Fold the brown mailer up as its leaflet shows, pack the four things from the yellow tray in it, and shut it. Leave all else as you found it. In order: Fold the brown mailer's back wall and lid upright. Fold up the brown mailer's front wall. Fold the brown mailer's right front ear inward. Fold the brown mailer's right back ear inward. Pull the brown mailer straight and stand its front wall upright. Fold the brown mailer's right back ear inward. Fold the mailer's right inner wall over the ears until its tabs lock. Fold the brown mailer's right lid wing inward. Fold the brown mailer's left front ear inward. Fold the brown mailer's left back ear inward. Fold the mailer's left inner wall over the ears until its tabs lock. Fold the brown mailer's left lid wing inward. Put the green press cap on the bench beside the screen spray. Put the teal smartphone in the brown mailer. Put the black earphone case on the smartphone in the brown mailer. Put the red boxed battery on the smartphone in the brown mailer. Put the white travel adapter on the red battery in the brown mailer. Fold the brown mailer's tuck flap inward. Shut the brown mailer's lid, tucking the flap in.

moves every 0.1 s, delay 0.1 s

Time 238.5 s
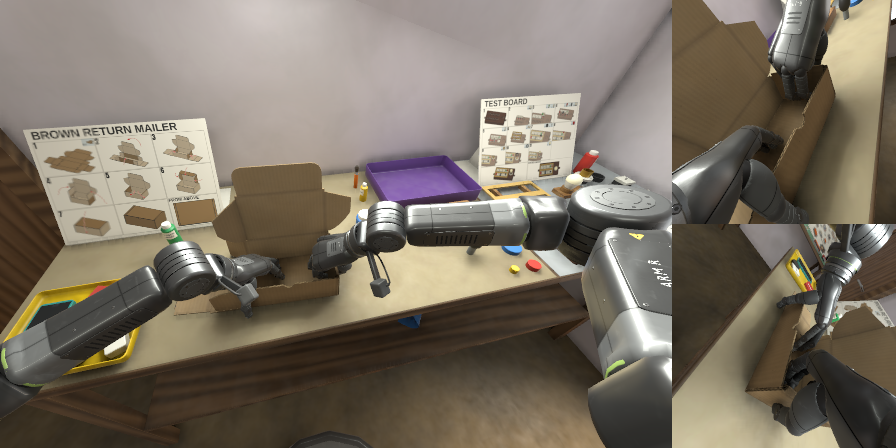C543 R498627342504595531400505496015t514530623i522559623m506560622r489544557l479540555e594560315 L461631330506600496454499411096t515508623i521395624m504393625r487394622l472396602e386592260

R505509499t504531487l500500498
R506504499m500494497l500501498
R506501500l500501498 Lm502522502
R506498500t504528488m500493496l500501498
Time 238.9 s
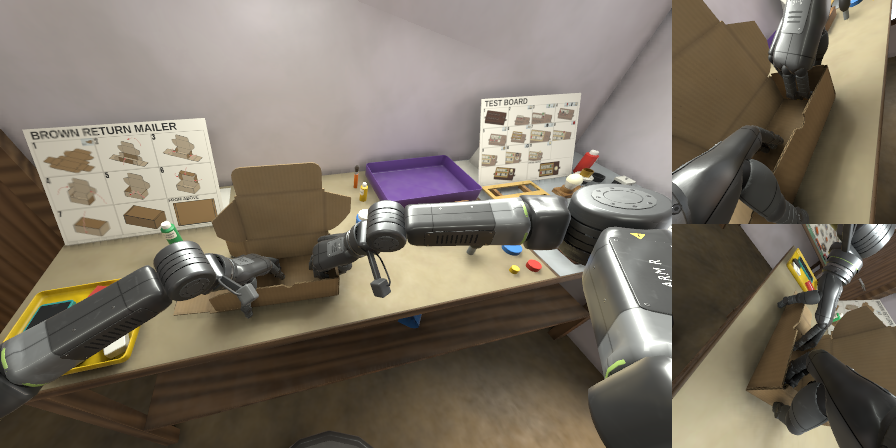C543 R499626342504595531400506496013t514533623i523560623m506561623r489544556l478541553e595559314 L461631329506600496454499411096t515508623i521395624m504394625r487394622l472396602e386592260

R505498500i499491496m499491496l500501498
R504498500t504530488i498485495m499486495
hold
Rm499485494 Lm501520503
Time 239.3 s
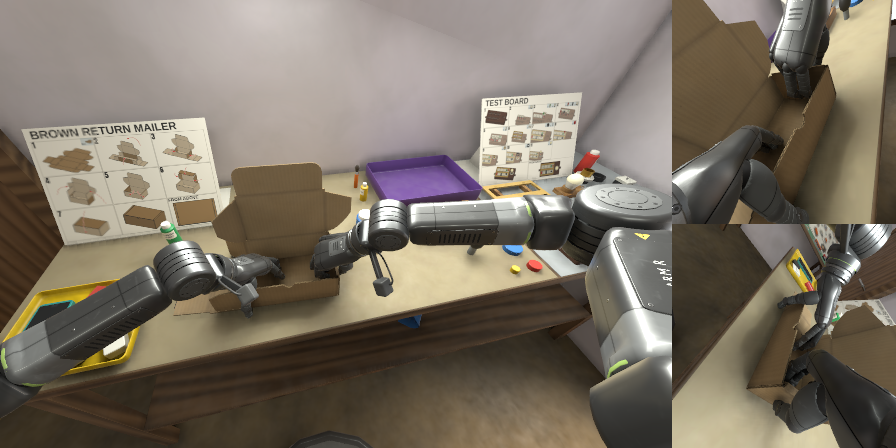C544 R500626341504595530400505496012t515534623i523560624m506561624r489544556l478542551e595559313 L461631329506600496454499411096t515508623i521395624m505394625r487394622l472396602e386592260

Rt504530487i498485494
hold
hold
hold
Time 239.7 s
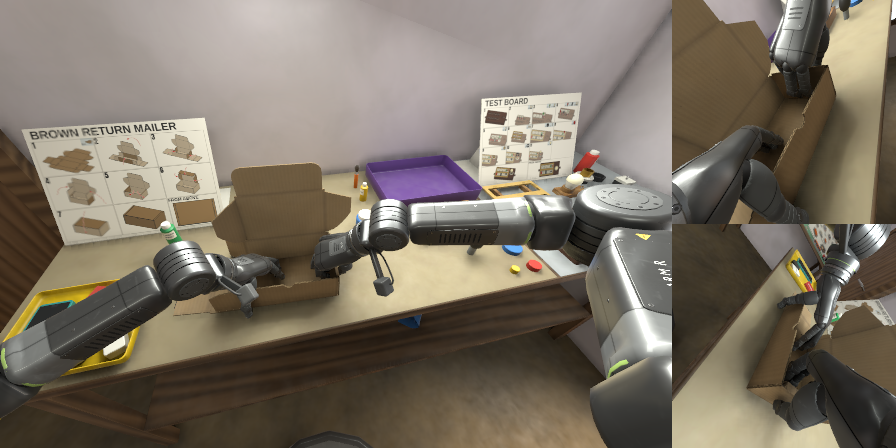C544 R500626341504595530400505496011t515535624i522560624m505561624r489544556l478542551e595559313 L461631329506600496454499411096t515508623i521395624m504394625r487394622l472396602e386592260

hold
hold
Lm501520503
Rt504529486m500485492
hold
hold
Lm501519503
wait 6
Rt503529487
hold
hold
Lm500518503
hold
hold
hold
hold
hold
Lt500499500
Lm501518503
hold
hold
Rt502528487m501484491
hold
hold
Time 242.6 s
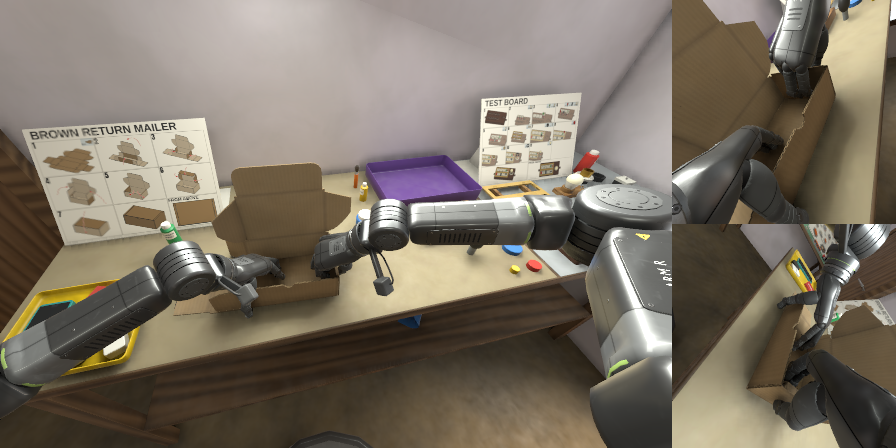C544 R500626341504595530400505496010t514535624i522560624m507561624r489544556l478542551e595559313 L461631329506600496454499411096t515507623i521395624m504394625r487394622l472396602e386592260

Rm498486492 Lm501517503
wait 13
Lm501516504
hold
hold
hold
hold
Rt503528487i499486494m498485492 Lm501516503
hold
Lm501516502
hold
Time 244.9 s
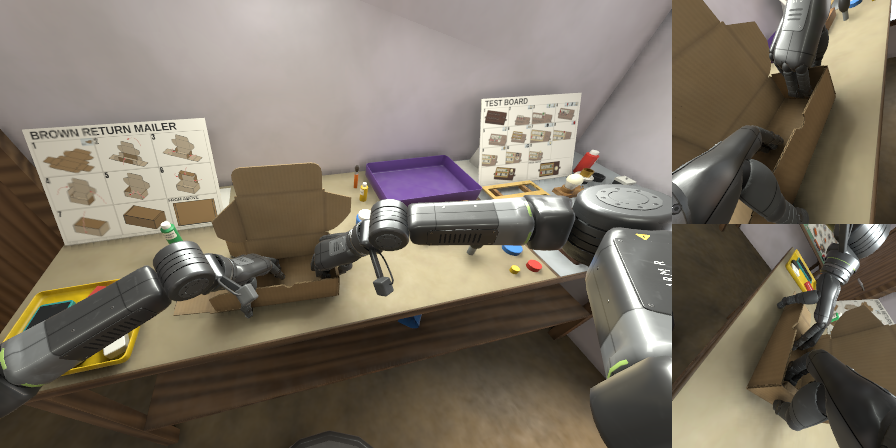C543 R500626342504595530400505496010t514535624i523559624m507560623r489544556l478542551e595559313 L461631329506600496454500411096t515507623i521395624m504394626r487394622l472396602e386592260

Rt503523491i498489496m498488494
R501500500499500503500t501509497i499496498m499495498r500499500
R500502500499500505500t500499500i500501500m500501500r500500501
R500504500t500499500i500501500m501501500r500500501
R501506500499500503500t500499500i500502500m501502500
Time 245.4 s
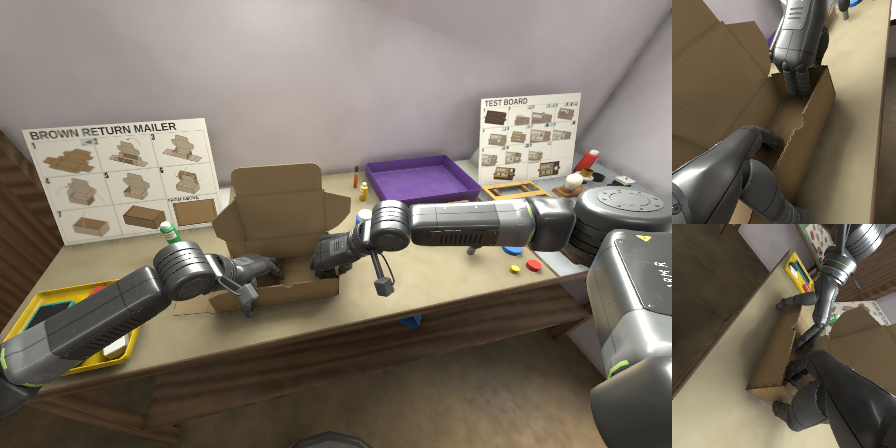C543 R499626342500595530400501496015t514532624i523561624m507562624r489544556l478542551e596560313 L461631330506600496454499411096t515507623i521395624m504394625r487394622l472396602e386592260

R501509499i500502500m500502500e502501499
R501511499t500499499i500503500m500503500 Lm502516503
R502514499t500499499i500503500m500503500r500500501
R502515499
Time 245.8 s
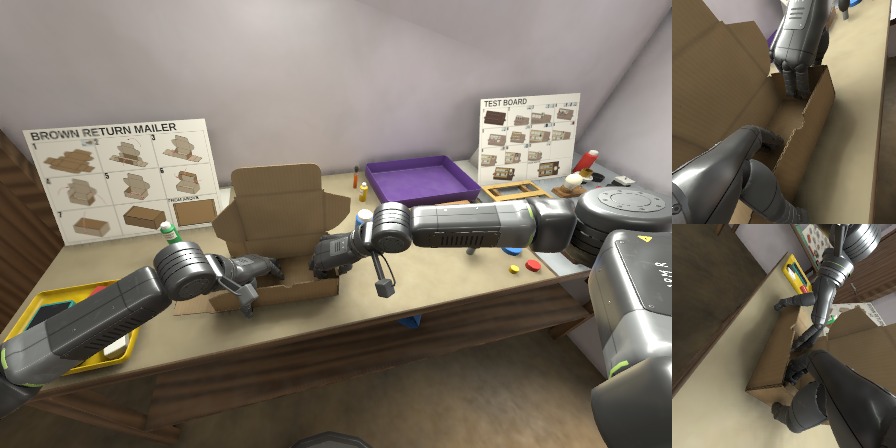C543 R499626342499595530400500496020t514530624i523563624m508564624r489544555l478542551e596560313 L460631330506600496454499411096t516507623i521395624m504393625r487394622l472396602e386592260

R503515499
Rt501499501i501504501m499501502r501497510l501498507
R503514499t501503500i500502501m498501501r501497512l501497509
Rt502509498i500498500m499498500r501498509l501498506
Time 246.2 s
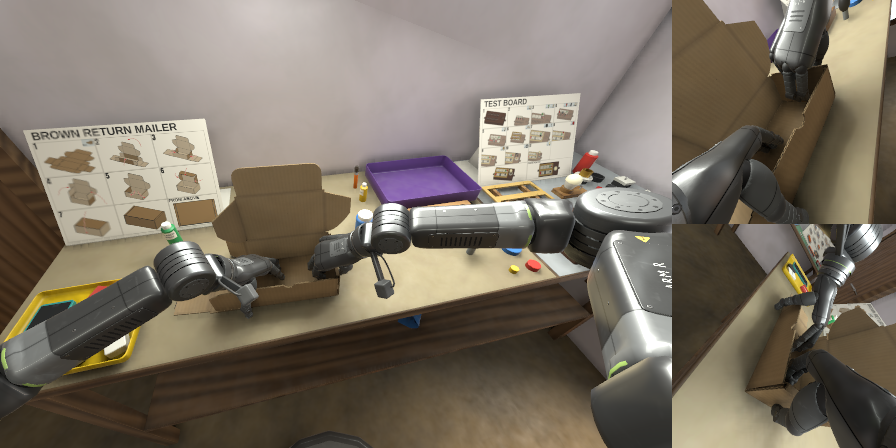C543 R498627342499595531400500496025t514528624i524567625m507567625r490541556l478540556e596560314 L460631330506600496454499411096t516507623i521395624m504393625r487394622l472396602e386592261

Rt501500500i500499500m499500500r500499509l501499504
Rt501498500r500499510
Rr500499511 Lm503518502
Rr500499512
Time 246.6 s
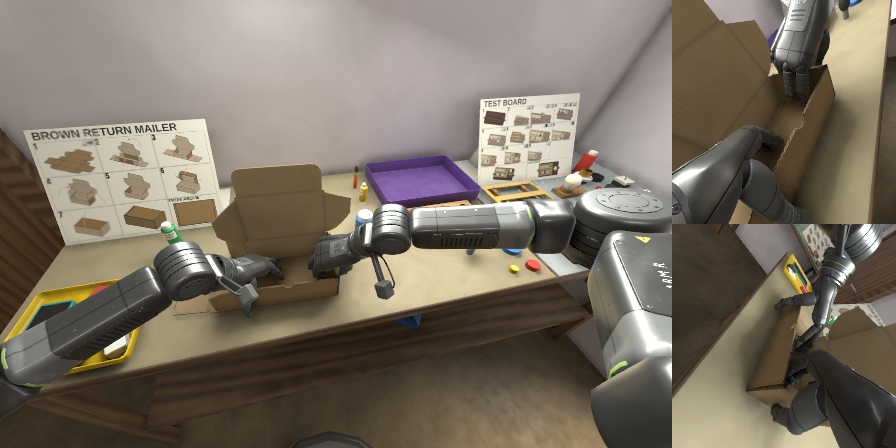C543 R498627342498595532400499496025t515527624i524566625m506567625r490540557l479539560e596560314 L460631330506600496454499411096t516507623i521395624m504393625r487394622l472396602e386592261

Rr500500513
Rr500501513
Rr500501514
Rr500501514 Lm502519503
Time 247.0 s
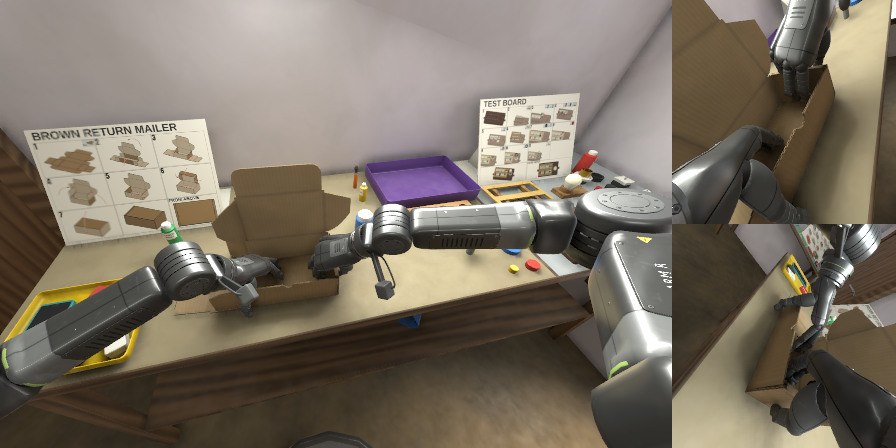C543 R498626342498595532400499496025t515527624i524566625m506567625r490540560l479539560e596560314 L460631330506600496455499411096t516507623i521395624m504392625r487394622l472396602e386592261

Rr500502514
Rr500503514 Lm502520503
Rr500503515
Rr499504516
Lm503520503
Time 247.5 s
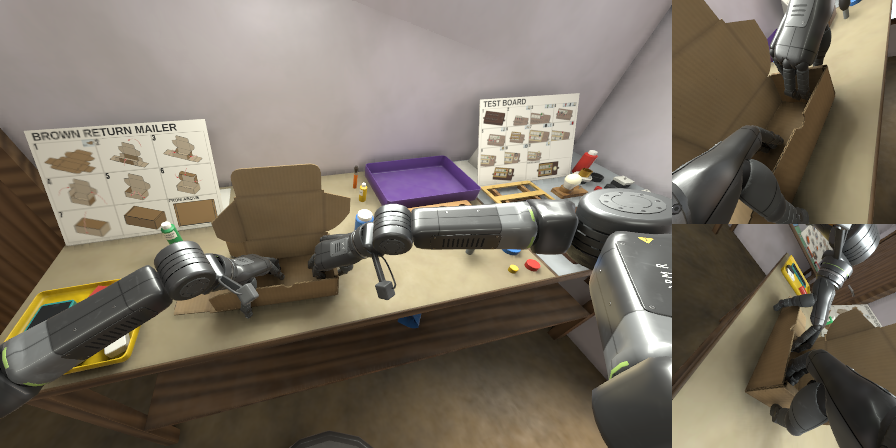C543 R498626342497595532400498496025t515527624i524567625m506567625r491539562l479539560e596560314 L460631330506600496455499411096t516507623i521395624m504393625r487394622l472396602e386592261

Rr499503515
Rr499504516 Lm503521503
hold
Rr499504516
Rr500504516
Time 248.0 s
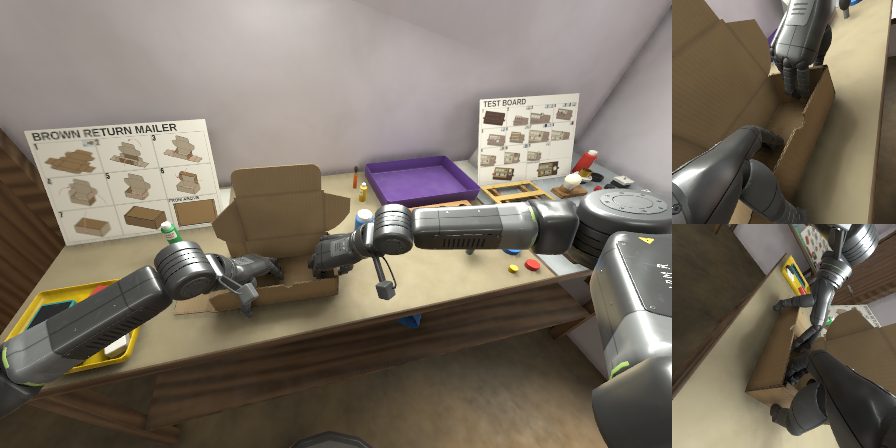C543 R498626343497595532400498496025t515527624i524567625m506567625r490540564l479539560e596560314 L460631330506600496455499411096t516507623i521395624m504393625r487394622l472396602e386592261

Rr500504516 Lm502522503
hold
hold
hold
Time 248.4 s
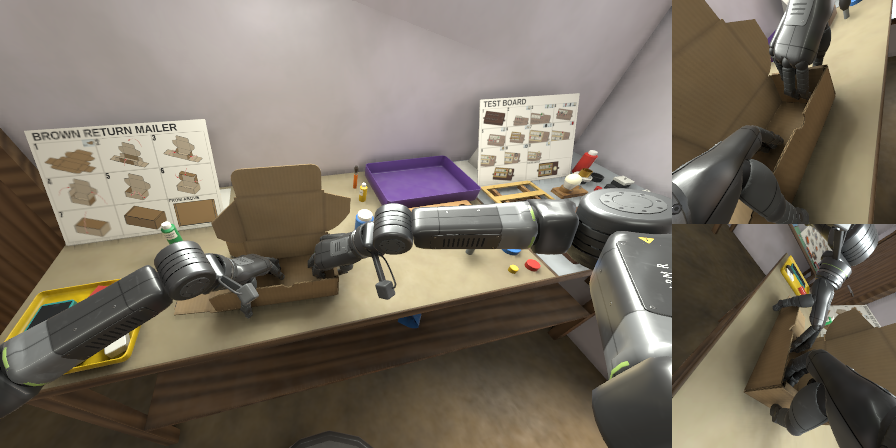C543 R498626343497595533400498496025t515527624i524567625m506567625r491540565l479539560e596560314 L460631330506600496455499411096t516507623i521395624m504393625r487394622l472396602e386592261

Rr499503515
Lm502523504
hold
Rr499503514
hold
Lm503523502
L499516494491501502500
hold
Rr500502513
Lm502523502
hold
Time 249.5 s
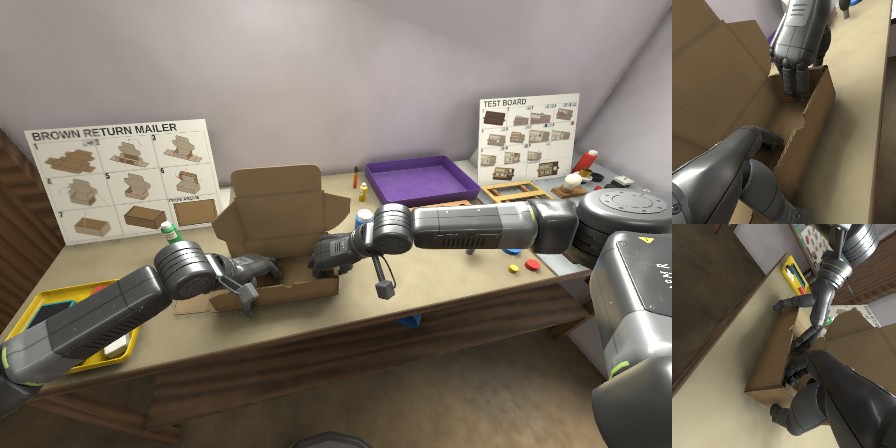C543 R498626343497595532400498496025t515527624i524567625m506567625r490539565l479539560e596560314 L460631330506600496454499411096t516507623i521395624m505395626r487394622l472396602e386592261

hold
Lm501521502
hold
L499517495
Rr499502513 Lm501520502
Rr499502512 Lm501519502
hold
Rr500502512
Lm500518502
hold
Lm500517502
Rr500502512
Lm501516503
hold
hold
hold
Rr500502511 Lm500515503
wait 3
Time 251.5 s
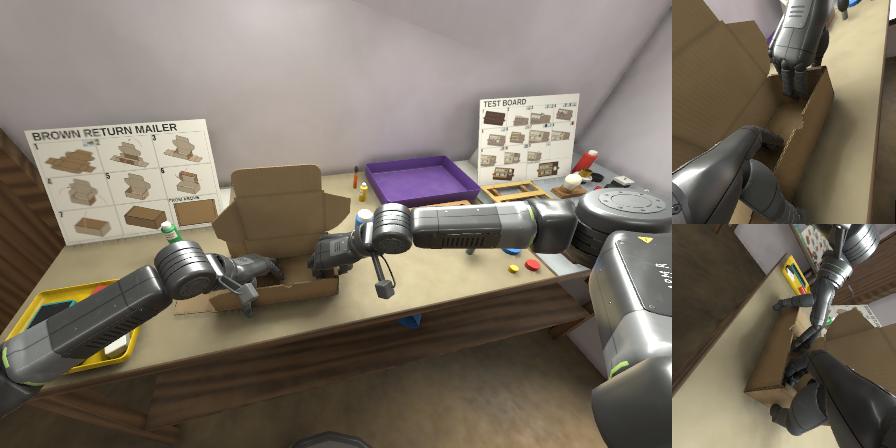C543 R498626343497595532400499496025t515527624i524567625m506567625r491539565l479539560e596560314 L461631330506600496454499411096t516507623i521395624m504395625r487394622l472396602e386592261

Rr499502511 Lm501514503
hold
hold
hold
Lm500513503
hold
hold
hold
hold
Lm501512503
hold
hold
hold
hold
Lm501511503
hold
hold
hold
hold
hold
Lm501510503
hold
hold
hold
hold
hold
Lm500509503
hold
hold
hold
hold
hold
hold
Lm501509503
hold
hold
Lm501508503
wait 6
R503518500496500497500 Lm501508503
R503517500496501496500
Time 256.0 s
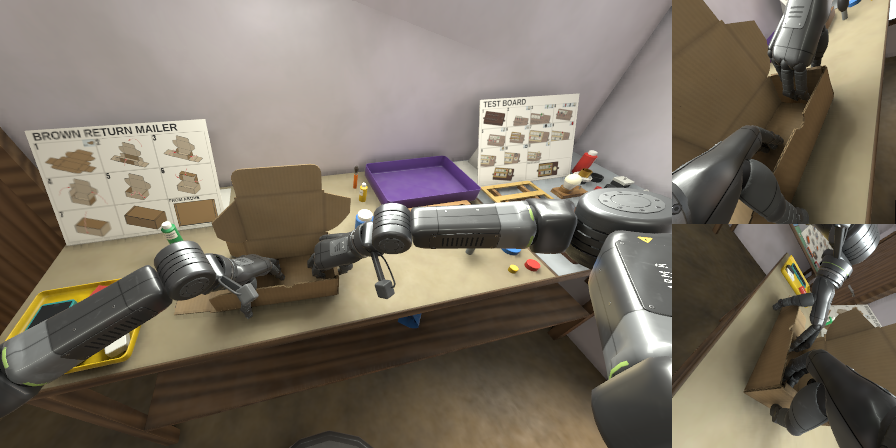C543 R498626343498595532400499496025t515527624i524567625m506567625r490539565l479539560e596560314 L460631330506600496454499411096t516507623i521395624m504394625r487394622l472396602e386592261

R504513500496501496500
R504509501496501496500
R504506501 Lm501507503
R503503501
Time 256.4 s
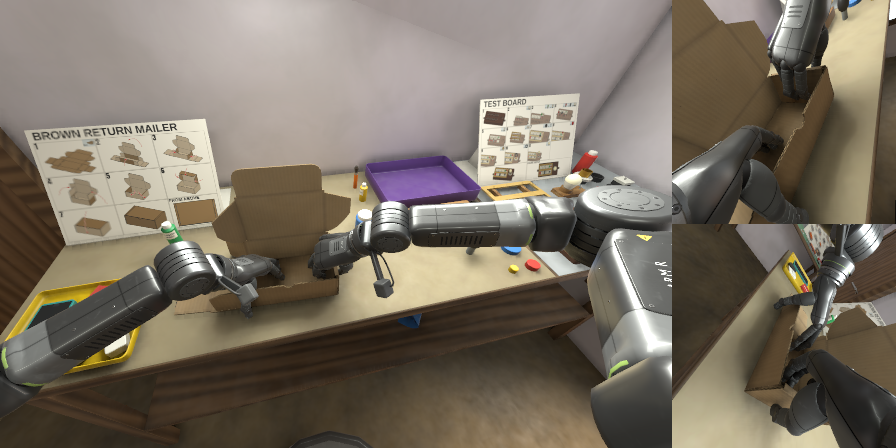C543 R499625342501595532400502497025t515527624i524567625m506567625r490539566l479539560e595559314 L461631330506600496454499411096t516507623i521395624m504394625r487394622l472396602e386592261

R503504502m501499500
hold
Rr500502506
hold
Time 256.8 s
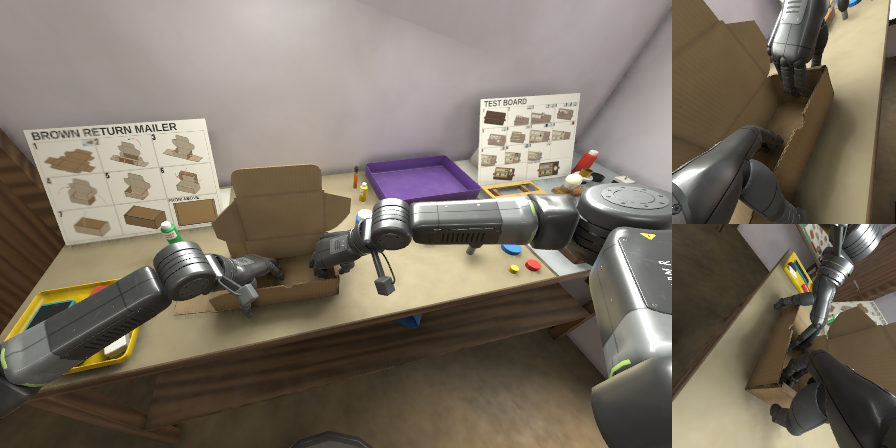C543 R500624342502595531400503497025t515527624i524567625m507567625r490540571l479539560e596559314 L461631329506600496454499411096t516507623i521395624m504394625r487394622l472396602e386592261

Rr500501505
Rr499501504
Rm499498500r499501503 Lm501506503
hold
Rr500501502
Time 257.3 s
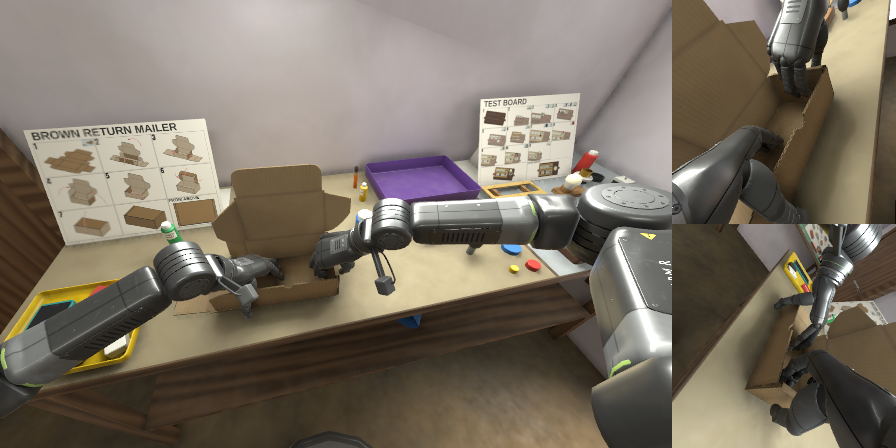C543 R500624342502595531400503497025t515527624i524567625m507567625r490540571l479539560e596559314 L461631329506600496454499411096t516507623i521395624m504394625r487394622l472396602e386592261

Rr500501501
Rr500501500
Rr500500499
Rr500500499 Lm500506502
Rm500500499r500500499
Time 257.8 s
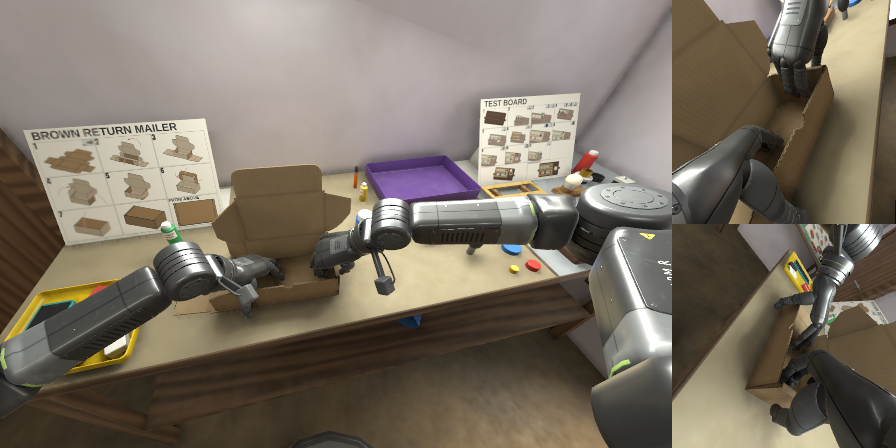C543 R500625342502595530400503497024t515527624i524567625m506566625r490541568l479539560e596559314 L461631329506600496454499411096t516507623i521395624m504394625r487394622l472396602e386592261

Rm500500499
Rm500501500r500499499
hold
Rr501498499
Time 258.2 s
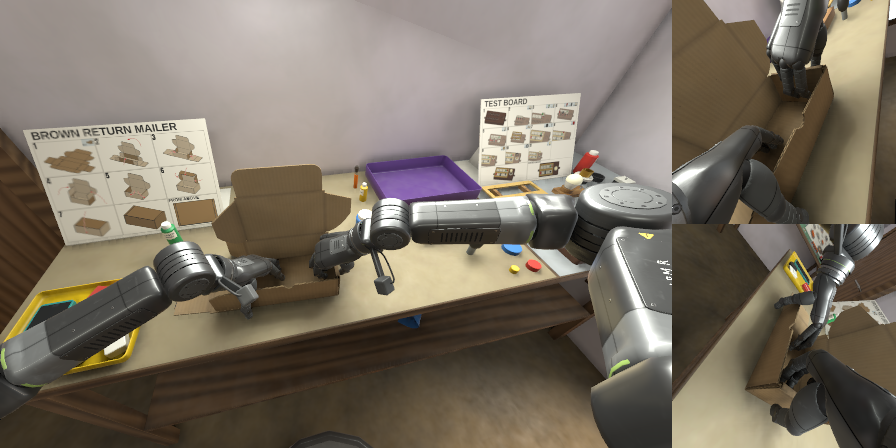C543 R500625342502595530400504497025t515527624i524567625m506566625r490541567l479539560e596559314 L461631329506600496454499411096t516507623i521395624m504394625r487394622l472396602e386592260

Lm500505503
Rm501500500
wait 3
Rr500499501
hold
hold
Rr499500501 Lm501505504
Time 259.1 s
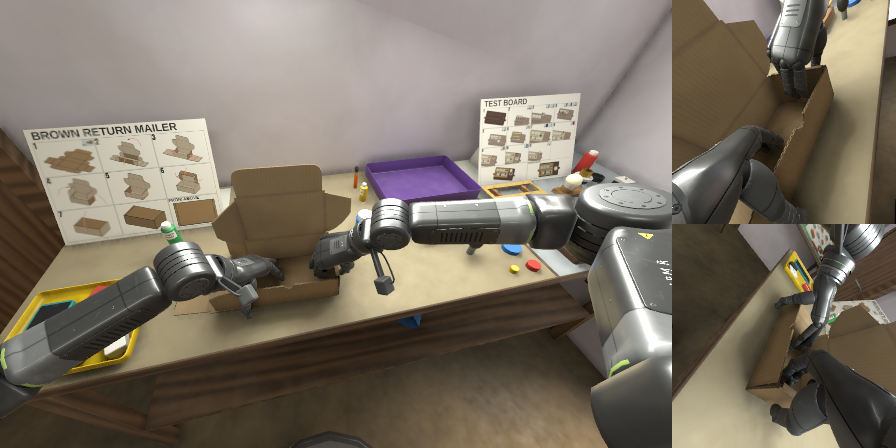C543 R500625342503595530400504497025t515527624i524567625m507567625r490540565l479539560e595559314 L461631329506600496454499411096t516507623i521395624m504394625r487394622l472396602e386592260

Rm499499500
Rr499500502
Rr500500502
hold
Lm500504502
Rm500499500
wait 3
Rm500498500
Rr500501502
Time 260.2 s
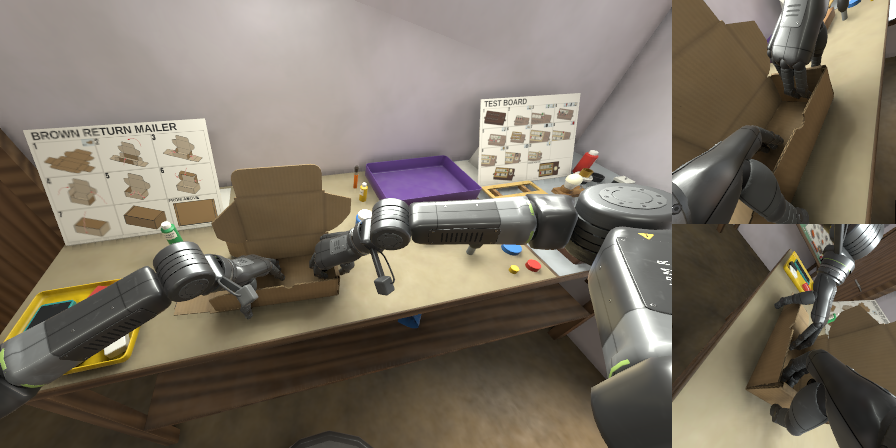C543 R500625342502595530400504497025t515527624i524567625m506567625r490540566l479539560e596559314 L461631329506600496454499411096t516507623i521395624m504394626r487394622l472396602e386592260

hold
Rm500499500
hold
Lm501503502
hold
hold
Rm500500499r501500502
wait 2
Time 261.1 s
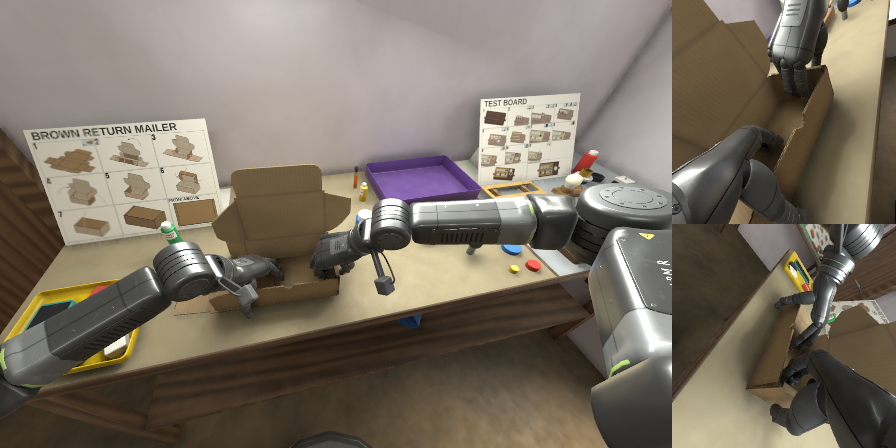C543 R500625342502595530400503497025t515527624i524567625m506566626r490540566l479539560e596559314 L461631329506600496454499411096t516507623i521395624m504394625r487394622l472396602e386592260

Rr500499502
hold
hold
R501504501r499500502
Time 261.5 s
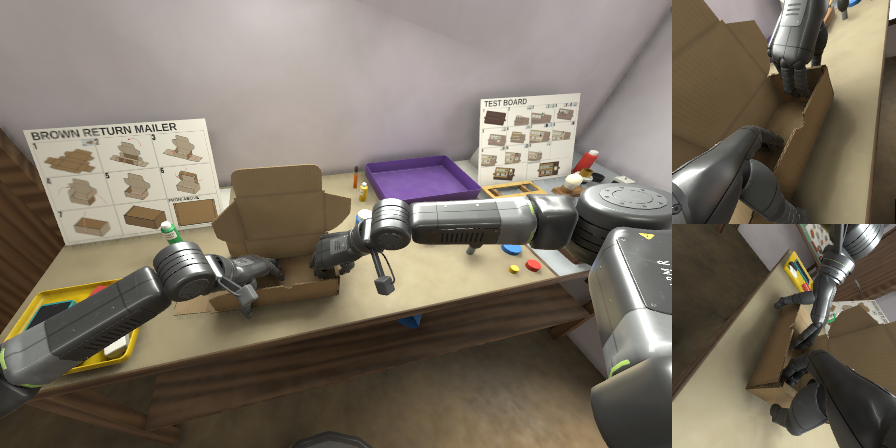C543 R500625342502595530400503497025t515527624i524567625m506566625r491540566l479539560e596559314 L461631329506600496454499411096t516507623i521395624m504394625r487394622l472396602e386592260

Rm501499500
hold
Lm500503502
hold
hold
L499516497
hold
Rm499499499
hold
hold
Rm499499500
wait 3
Rm501500500
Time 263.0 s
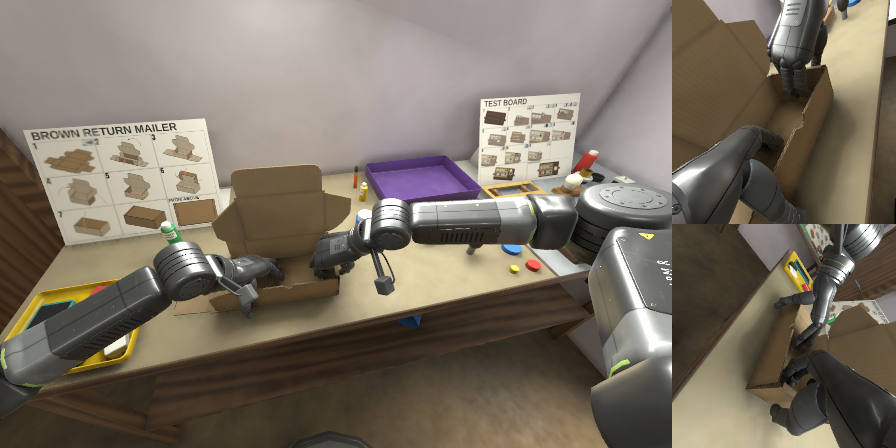C543 R500625342502595530400503497025t515527624i524567625m506567625r491540566l479539560e596559314 L461631329506600495454499411096t516507623i521395624m504394625r487394622l472396602e386592261

hold
Rr501500502
hold
hold
Lm501504503
hold
Rr499500502
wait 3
Rm500499500r500501502
Lm500503503
Rm500499500
Rm500499500
hold
hold
Rr500500502
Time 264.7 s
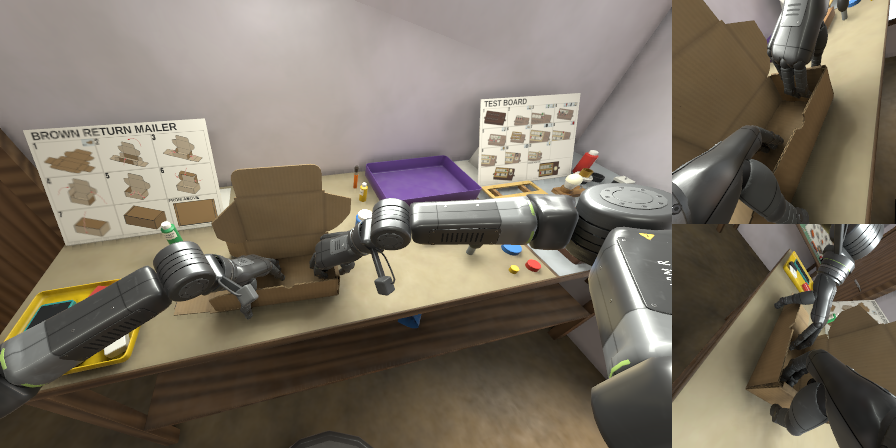C543 R500625342502595530400503497025t515527624i524567625m506566625r490540566l479539560e596559314 L461631329506600496454499411096t516507623i521395624m504394625r487394622l472396602e386592261

hold
hold
hold
Rm499499500
Lm501503502
hold
hold
Rr500499502
hold
Rm501500500
hold
hold
hold
Rr500500501
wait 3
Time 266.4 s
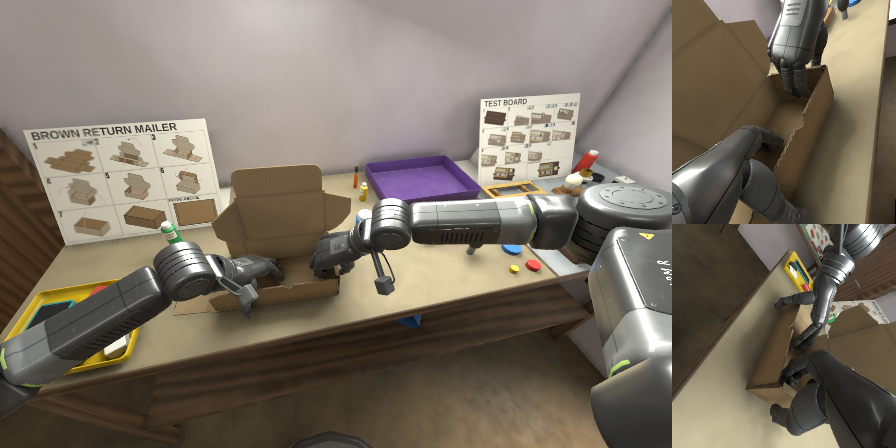C543 R500625342502595530400503497025t515527624i524567625m507566626r490540566l479539560e596559314 L461631329506600496454499411096t516507623i521395624m504394625r487394622l472396602e386592261

hold
hold
Rr500501502
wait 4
Rm499500499
Rr499500502
hold
Lm500502503
hold
Rr500500502
Rm501499500
Rr501500502
hold
hold
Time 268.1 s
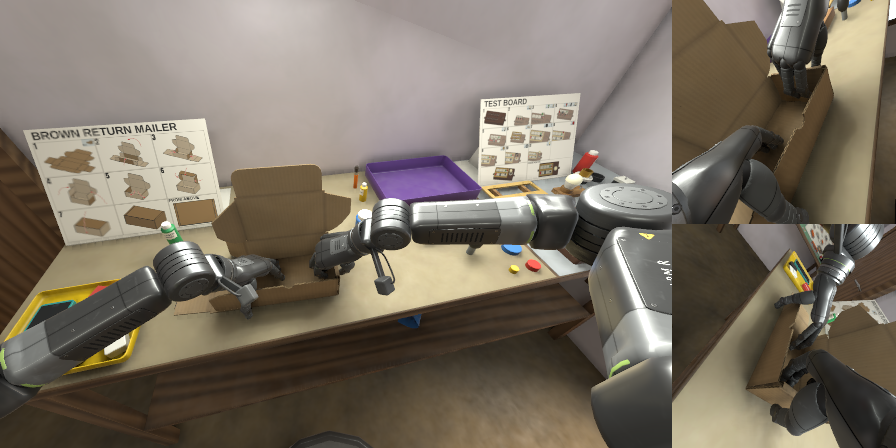C543 R500625342502595530400503497025t515527624i524567625m507567625r490540566l479539560e596559314 L461631329506600496454499411096t516507623i521395624m504394626r487394622l472396602e386592261

Rm500499500 Lm501502502
hold
Rm500499500
Rm500499500r500499502
hold
Rm500499500
hold
Lm500502501
hold
Rr499500502
hold
Rt500497500i500503500m499503500
R501502501m499504500 Lm501503503
R501500501m499504500r500501501 L499516498
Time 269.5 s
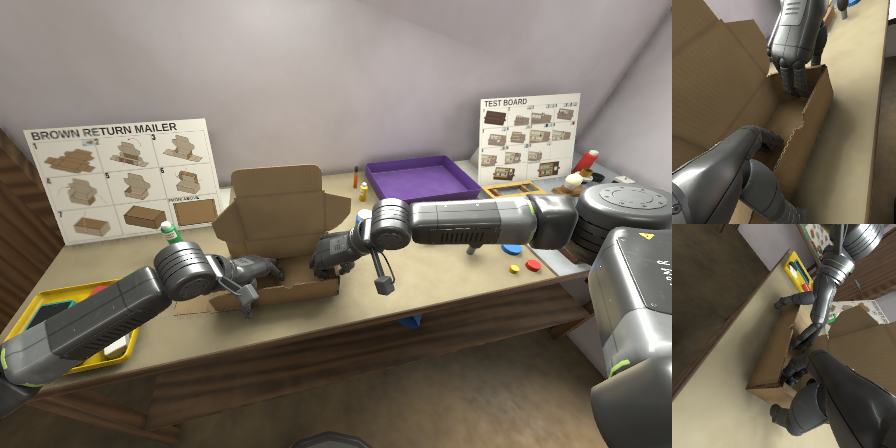C543 R500625342502595530400503497027t515526624i524568625m506568625r490539566l479539560e596559314 L461631329506600495454498411096t516507623i521395624m504393624r487394622l472396602e386592261

R501499501m500502500 L499516499
Rt500502500i500498500m501497500 L498516499
R500502501t500504500i500496500m501495500 L498516499m500502503
R499503501i500501500m501500500r500500499
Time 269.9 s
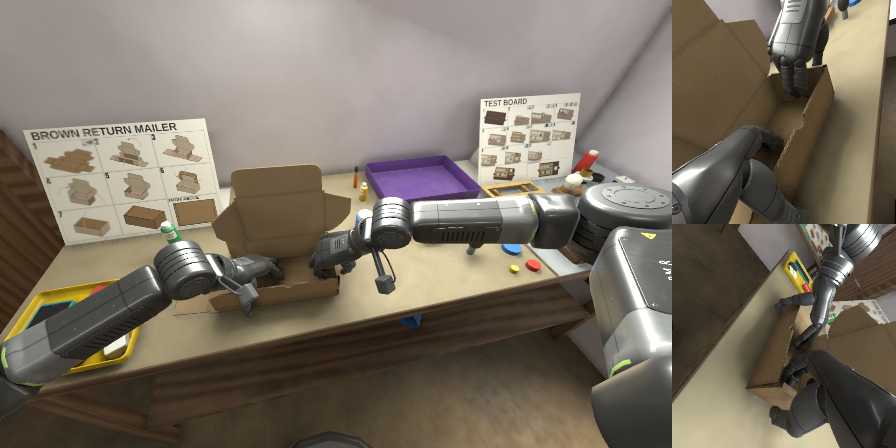C543 R500625342503596529400504497028t515526624i524568625m506569626r490540567l479539560e596558314 L460631330506600495454499411096t516507623i521395624m505395625r487394622l472396602e386592261

Rt500504500i500502500m500501500 Lm499501503
Rt500503500 Lm499500503
Rt500503500
Rt500503500
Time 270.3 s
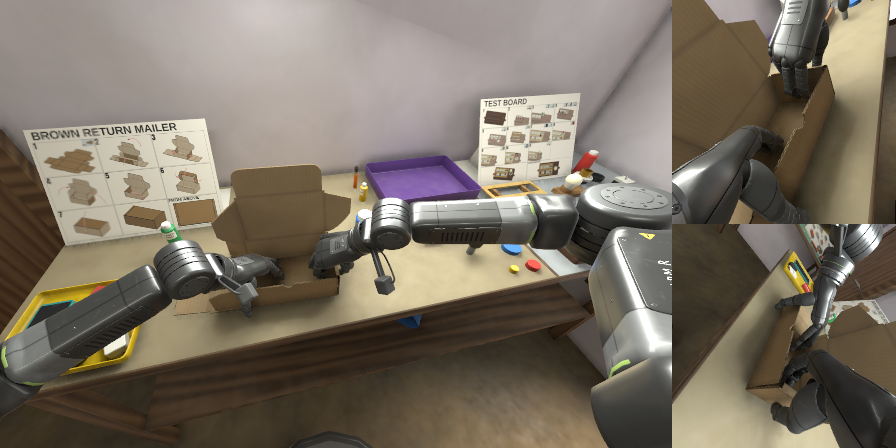C543 R500625342502596529400503497026t516530624i524570625m507570625r490540566l479539560e596559314 L461631330506600495454499411096t516507623i521395624m505396626r487394622l472396602e386592261

Lm498499502
Rt499502500 Lm498498502
Rt499502500
Rt500503500
Rt500498500m500499500 Lm498497502
Rt501510497i499494499m500493498r500500499l500501499 Lm498497501
Rt502523491i499488497m499487495r500500497l501500497
Rt504532485i498483495m499483493 Lm498496501
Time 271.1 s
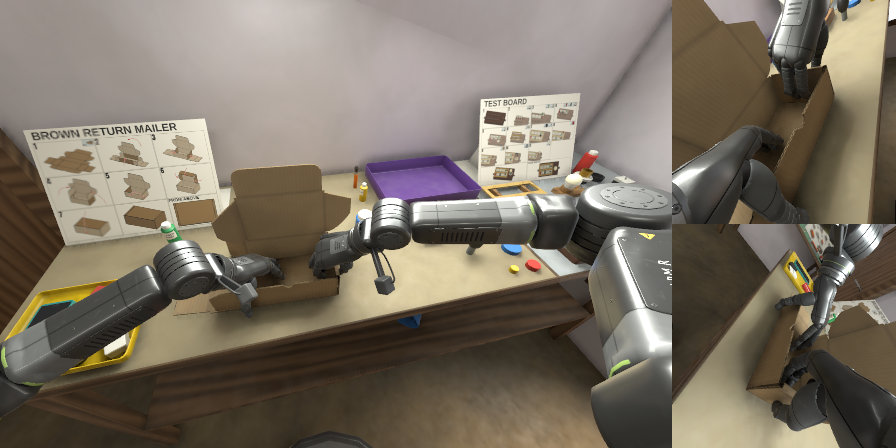C543 R500625342502596529400504497022t515532624i524569625m506569625r490540565l479539560e596559314 L461631330506600496454499411096t516507623i521395624m504395626r487394622l472396602e386592261

Rm499488495r500500497l501501497
Rt504529486i499492498m500492497r500501497l501501497
L498517498m499495501
Rt504528486m500493498r500501497l500500498
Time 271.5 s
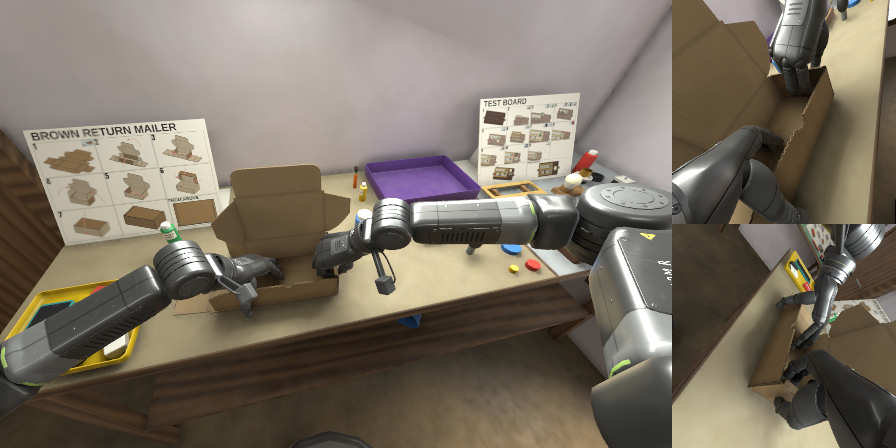C543 R500625342503596529400504497005t515539622i522557622m506559622r490541561l479540555e595559314 L460631330506600495454499411096t516507623i521395624m504395625r487394622l472396602e386592261

Rl500500498
Rr500501497l500500498
Ri499493497l500501498 Lm499494501
Rr500501497l500501498
hold
Lm499493501
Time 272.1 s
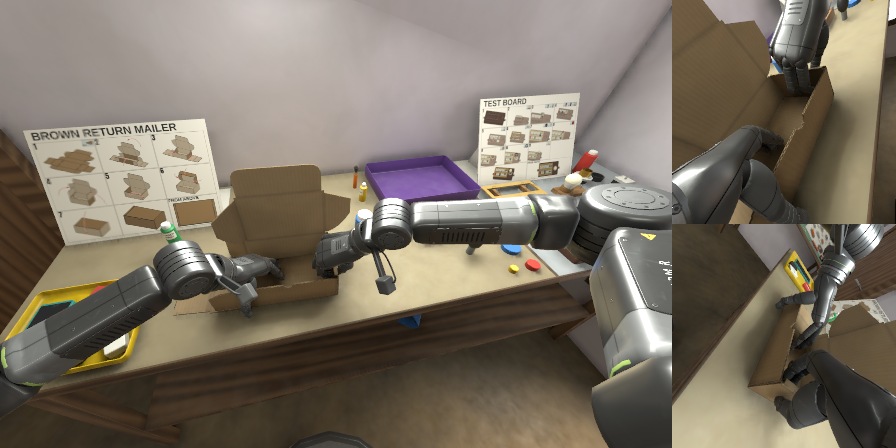C543 R500625342503596529400504497004t515539622i522557622m506560623r490543557l478541552e596559314 L460631330506600495454499411096t516507623i521395624m504395625r487394622l472396602e386592261

hold
hold
hold
Lm499492500
hold
hold
hold
hold
Lm500492500
hold
Ri499493497m499494498l500501500 Lm500491500
hold
hold
hold
hold
Lm499491501
hold
hold
Lm499490500
hold
hold
hold
Rt504527487i499492497m500494499
Lm499489499
hold
R496501502
hold
hold
Lm499489499
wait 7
Lm499489500
hold
Rt503528486i499491496m500495498
hold
hold
Lm499488499
hold
hold
hold
Rm500496499
Lm499488499
hold
hold
hold
hold
Lm499487499
hold
hold
Lt501500500
hold
hold
hold
hold
Lt499500500
hold
hold
hold
Ri499490496m500497500
hold
hold
hold
hold
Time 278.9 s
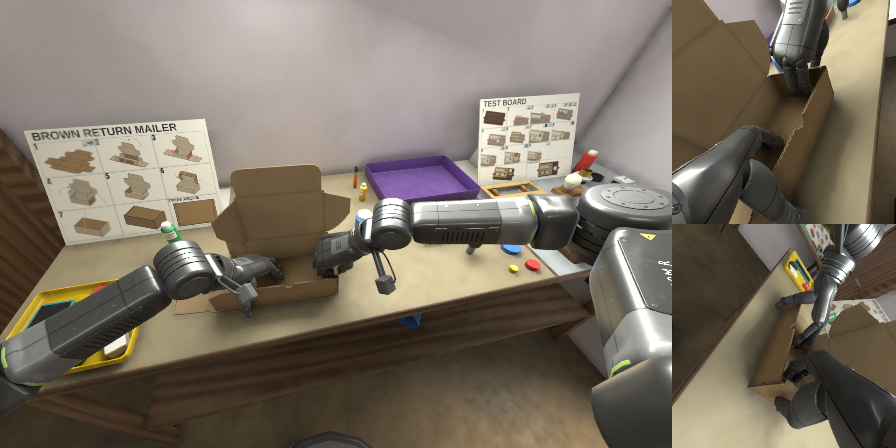C543 R500625342503596529400504497004t514539623i522557622m506560624r490543556l478542551e595559314 L460631330506600495454499411096t516507623i521395624m504394625r487394622l472396602e386592261

hold
Lm499486499
hold
hold
Rt503527487m500496499 Lm499486498
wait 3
Lt500502501
Ri499490495 Lt500503501
Lt500503500
Lt499502499
R496502502 Lt499501499
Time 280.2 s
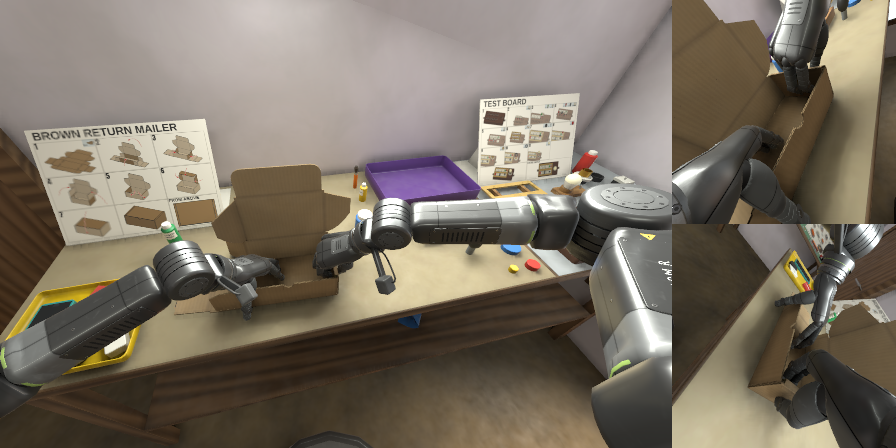C543 R500625342503596529400504497004t514539623i522557622m506560624r490543556l478542551e596559314 L460631330506600495454499411096t516511623i521395624m504393625r487394622l472396602e386592261

R497505502i499490496 Lt499502499m499487498
R497508502t503526487
R497511502
R497513502 Lt500499500m499490499
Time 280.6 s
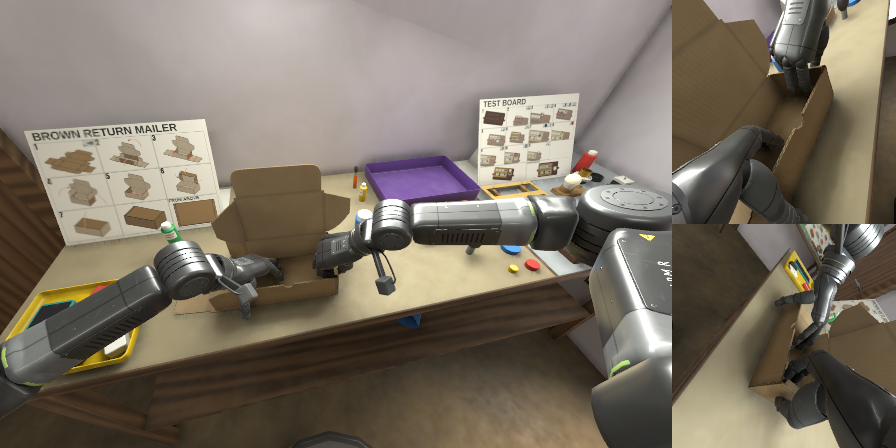C543 R500626342502595530400503497004t514539622i522557622m506560624r490543556l478542551e595559314 L460631330506600495454498411096t515513622i521395624m504391624r487394622l472396602e386592261

R498516502t505526487i500495499m499491495 Lt500499501
R498518502 Lm500493500
Lm500494501
Rt503516494i499497499m500495498 Lm500496501
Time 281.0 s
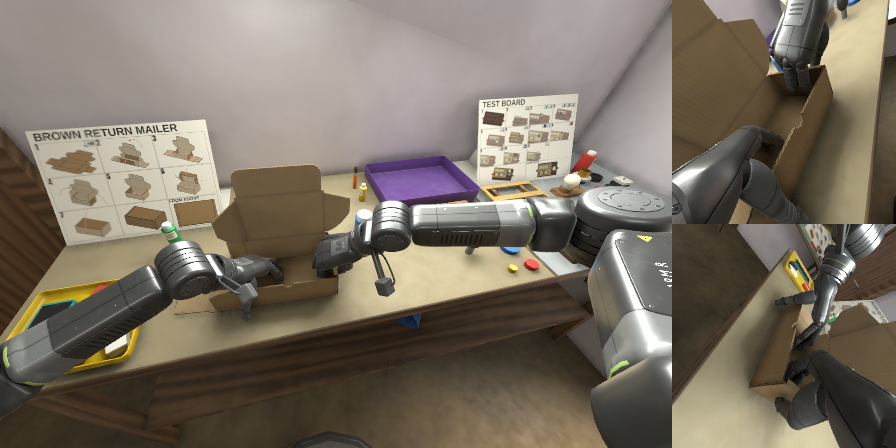C543 R500626343502595531400503497004t514538622i523556622m505559623r490543555l478542551e595560315 L460632330506600495454498411096t515513623i521395624m503388624r487394622l472396602e386592262

Rt500502500i499500500m500500501 Lm500498501
Rt500499500i500501500m500502501 Lm500500502
Ri500502500m500503501 Lm500501502
Rt501502499 Lm499502502
